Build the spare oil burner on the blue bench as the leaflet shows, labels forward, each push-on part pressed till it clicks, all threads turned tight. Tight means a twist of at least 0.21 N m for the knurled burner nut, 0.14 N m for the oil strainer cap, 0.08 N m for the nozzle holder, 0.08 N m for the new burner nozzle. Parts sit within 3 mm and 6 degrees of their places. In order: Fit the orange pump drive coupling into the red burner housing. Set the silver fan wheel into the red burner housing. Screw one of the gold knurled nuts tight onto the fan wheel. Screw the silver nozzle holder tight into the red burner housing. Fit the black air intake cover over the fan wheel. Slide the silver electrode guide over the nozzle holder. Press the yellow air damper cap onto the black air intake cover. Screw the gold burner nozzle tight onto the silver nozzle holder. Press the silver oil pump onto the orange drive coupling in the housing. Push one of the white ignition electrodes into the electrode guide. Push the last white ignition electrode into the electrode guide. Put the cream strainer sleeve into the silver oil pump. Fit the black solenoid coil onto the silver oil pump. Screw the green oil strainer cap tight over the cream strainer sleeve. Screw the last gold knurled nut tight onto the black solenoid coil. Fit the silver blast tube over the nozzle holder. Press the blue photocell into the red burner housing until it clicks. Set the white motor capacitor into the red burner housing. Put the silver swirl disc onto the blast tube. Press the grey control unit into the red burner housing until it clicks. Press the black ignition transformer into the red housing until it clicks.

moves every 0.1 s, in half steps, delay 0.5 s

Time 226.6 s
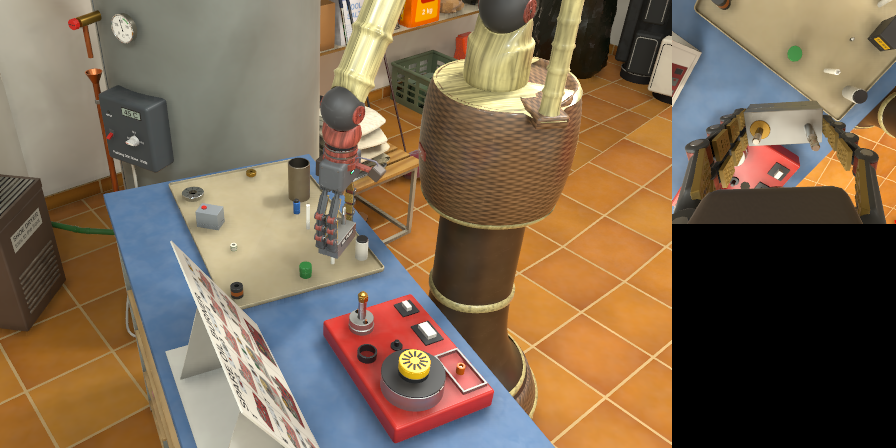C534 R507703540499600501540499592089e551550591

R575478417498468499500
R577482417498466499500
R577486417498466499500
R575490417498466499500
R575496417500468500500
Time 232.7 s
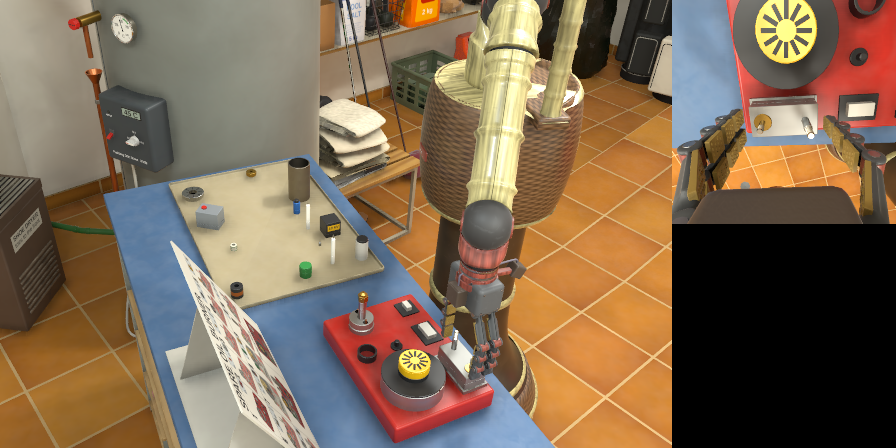C534 R564720477500600500457500590097e581579554

R444480589500494500460
R439486598500494500460
R438492600500494500460
R438496600502494501500
R438498600502494501500
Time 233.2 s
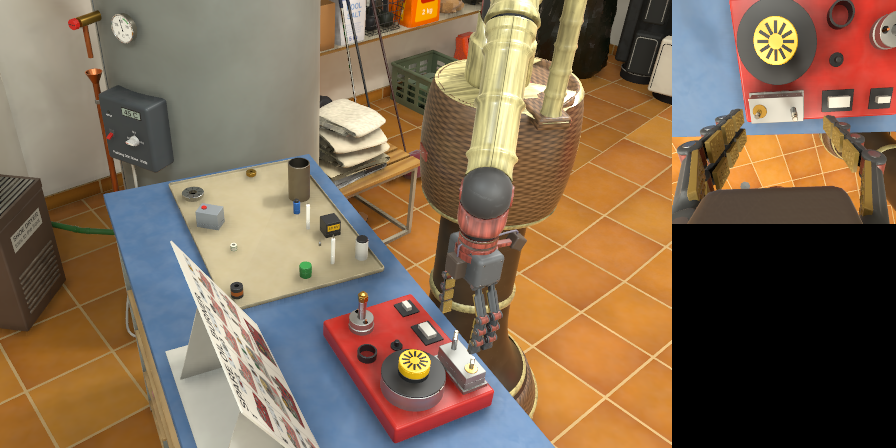C534 R561707481500600500456500590097e580569560

R439498598502492501460
R439500598501492503460
R440502600501494503460
R440502600502494501460
R438502600502494501460
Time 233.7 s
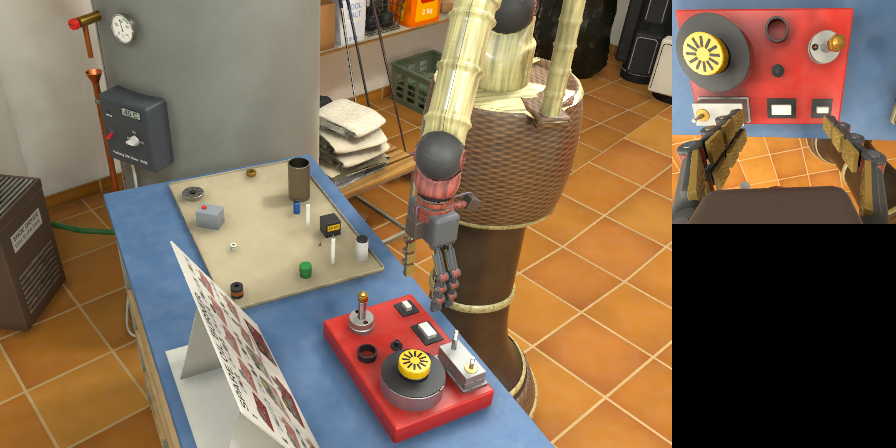C534 R545705504501600499452501588096e571557572

R438504600502494501466
R438508600502494501500
R439508598502494501500
R439510598501494503500
R441514597501494503500
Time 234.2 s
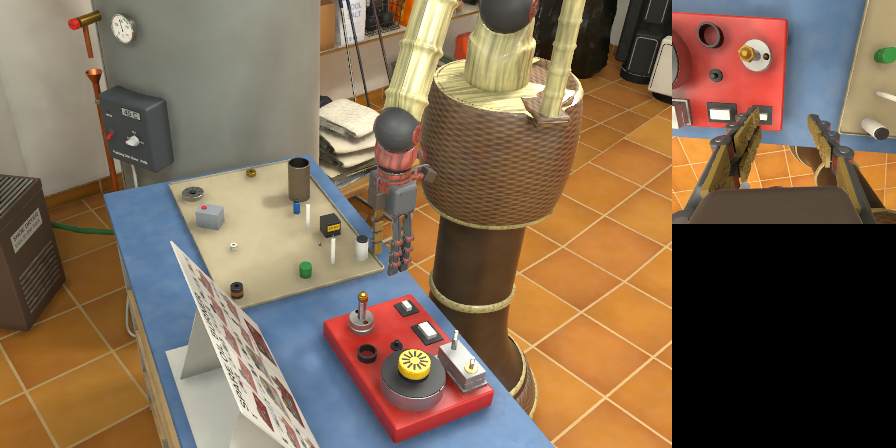C534 R529706529501600499446501584056e561551583

R445518588502494501500
R455522574502496501500
R471526548
R487528525
R496518509
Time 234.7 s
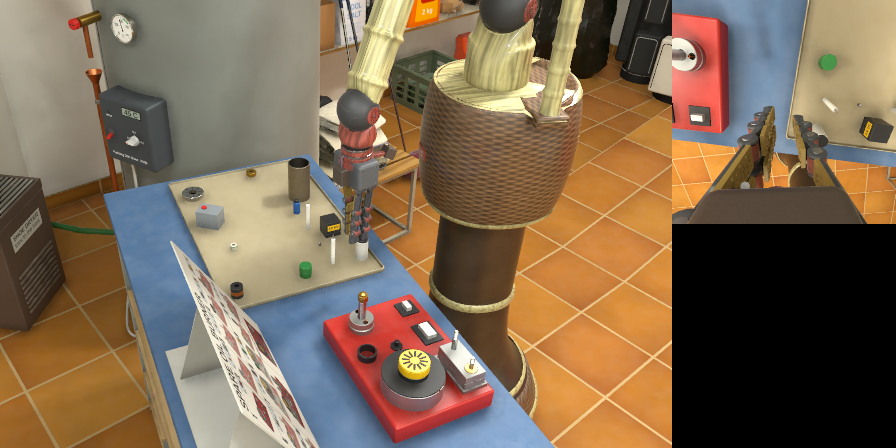C534 R513708553501600500442501581022e550550595

hold
R502494501499498502500
hold
R501496503500500500500
hold
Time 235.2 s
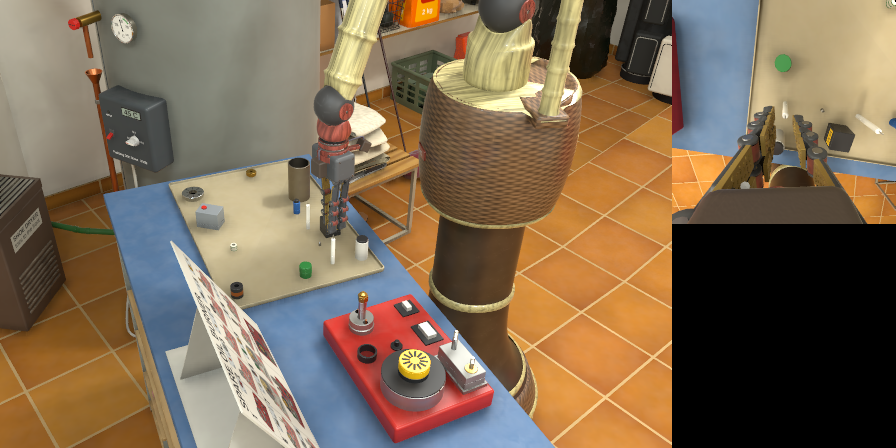C534 R502715569501600500439501580022e541553601

hold
hold
hold
R504512502
R502530501
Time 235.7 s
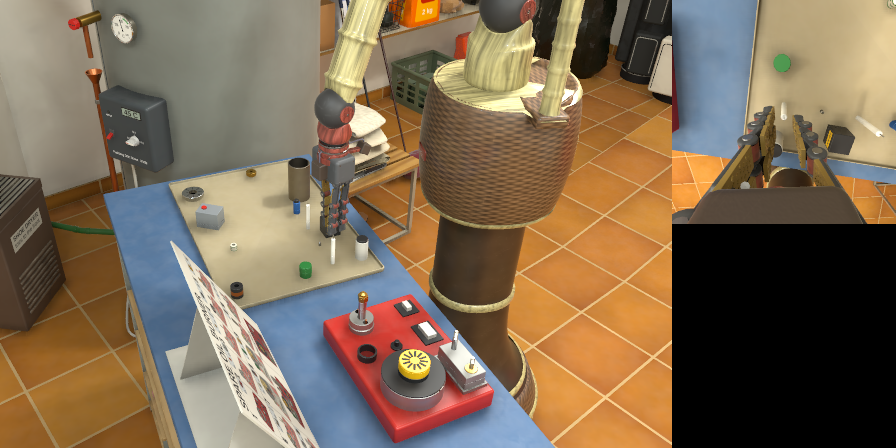C534 R502716569500600500439500579022e541554601

R501544503
R499542502
R503536503
R503524503
R503512503
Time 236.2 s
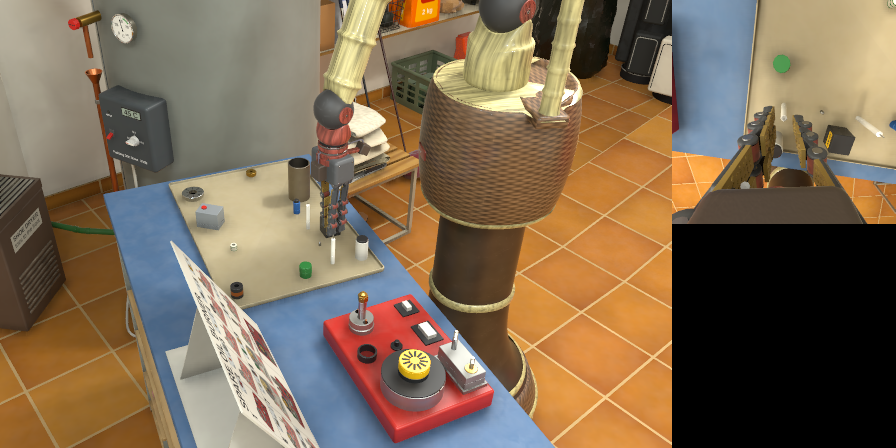C534 R502717569500600500439500579022e540555601

R503502503
hold
R502496501500500500478
R502496501
hold
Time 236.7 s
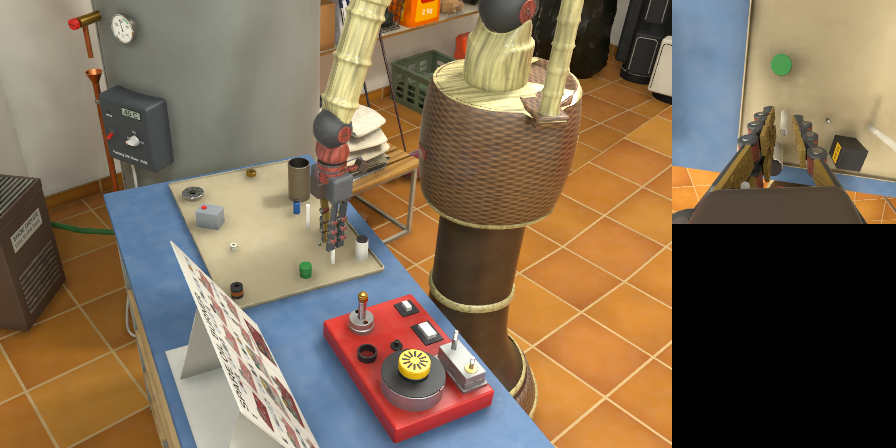C534 R502727569500600500439500579022e537562598

Re488498493
hold
hold
hold
hold
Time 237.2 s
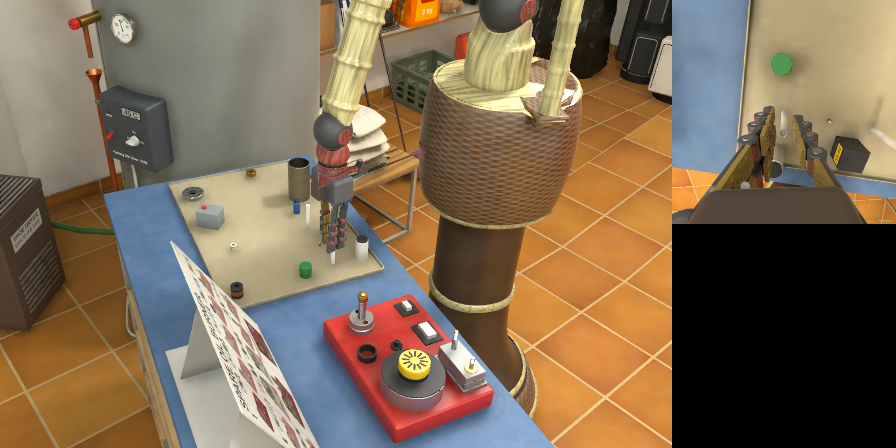C534 R502728569500600500439500579022e536563597

hold
hold
hold
hold
hold
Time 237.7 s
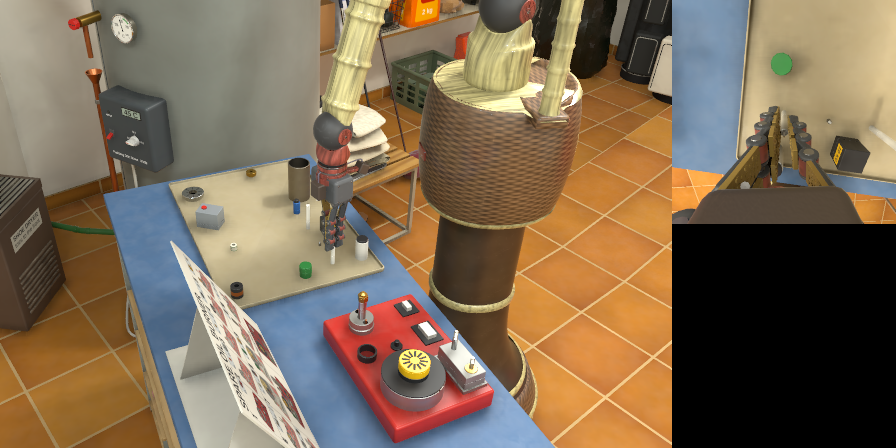C534 R502728569500600500439500579009e536563597

hold
R503478503
R503460503
R504446495500498500500
R507446483500494500500
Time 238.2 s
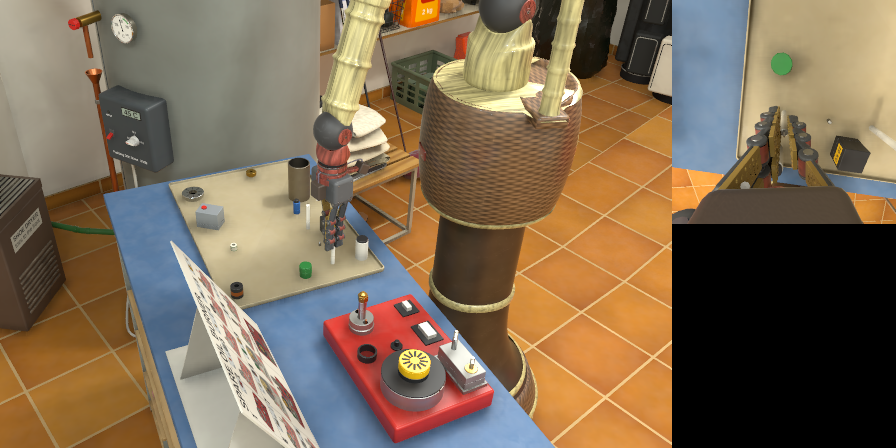C534 R502728569500600500439500579008e536563597

R513444455500484500500
R518444432500476500500
R524442414500468500500
R525444411501466498500
R526444409501464498500
R525446411498464499500
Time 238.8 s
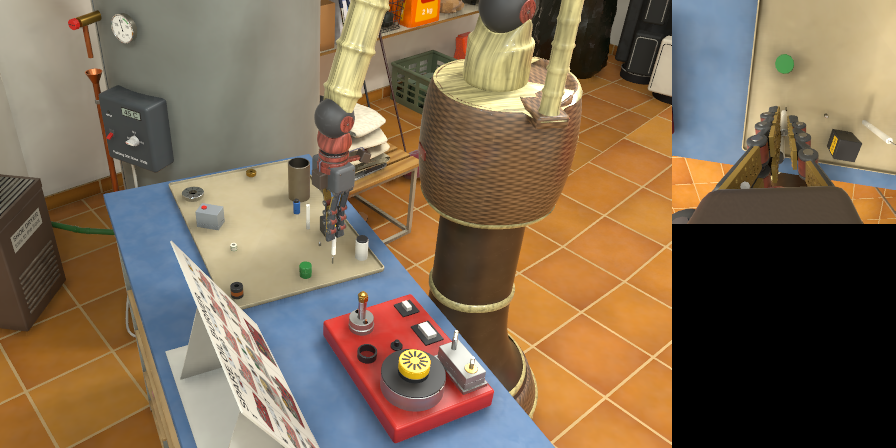C534 R503719567500600500438500578008e540556599

R524448408498464499500
R526450409498466499500
R527452405498466499500
R527454405498464499500
R526458403498464499500
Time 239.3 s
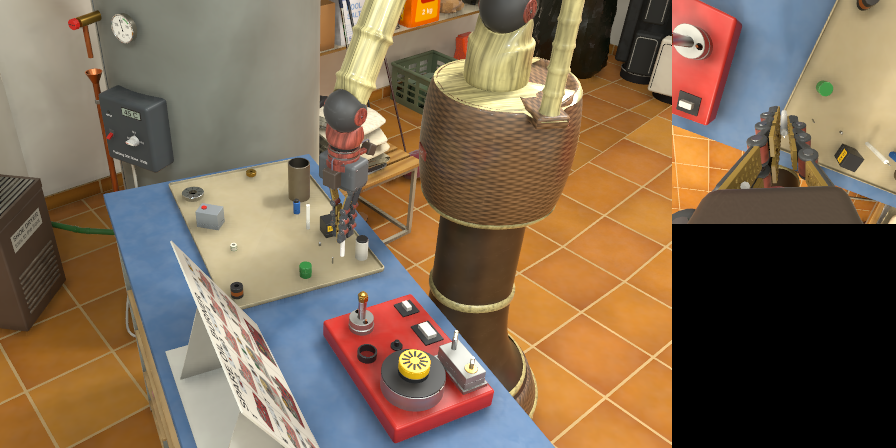C534 R508706546500600501419499559008e549551592

R526464404498466499500
R524480414500472500500
R522494429500478500500
R515510454498486499500
R508518477
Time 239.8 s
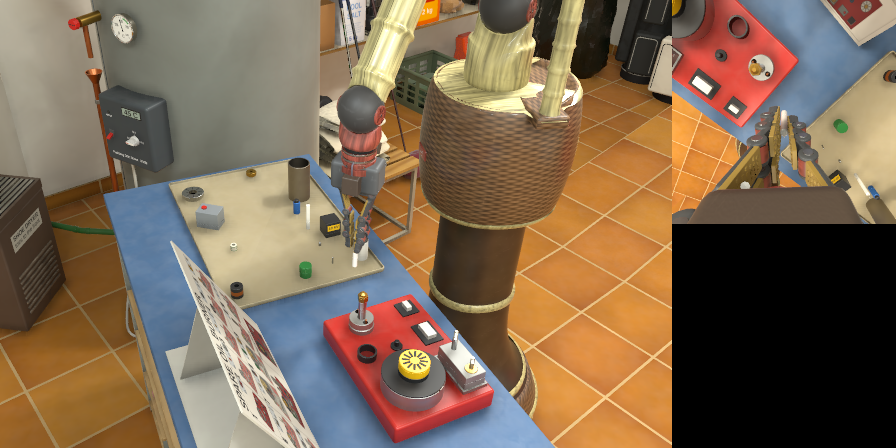C534 R515694522500600501405500531008e557550584

R504512495497498501500
R503502503
hold
hold
R501512503
